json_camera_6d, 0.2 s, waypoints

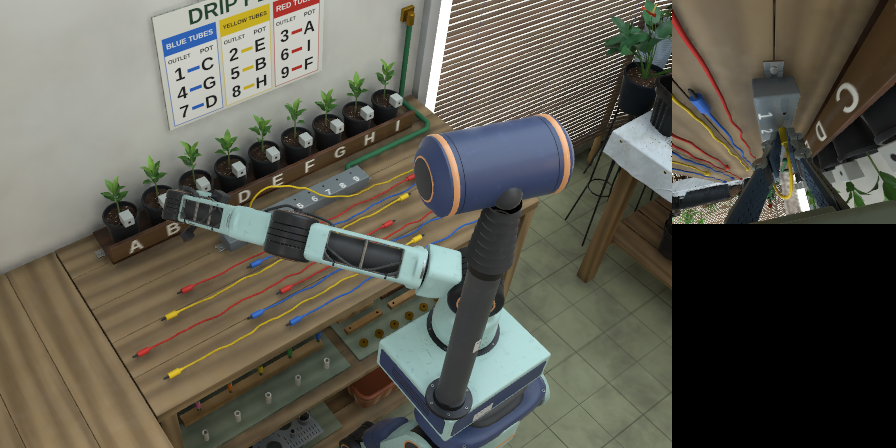R -229 -18 1940, 41 7 91, -78 -50 39, 12. Base. Camera 1486, 4 -68 -73
{"arm": {"position": [-0.229, -0.018, 1.940], "rotation": [-0.479, 0.865, 0.149, -0.776, -0.497, 0.389], "gripper": 0.012}, "base": [0.000, 0.000, 0.000]}

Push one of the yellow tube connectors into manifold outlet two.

{"arm": {"position": [-0.229, -0.020, 1.939], "rotation": [-0.475, 0.867, 0.150, -0.777, -0.494, 0.390], "gripper": 0.026}, "base": [0.000, 0.001, 0.000]}
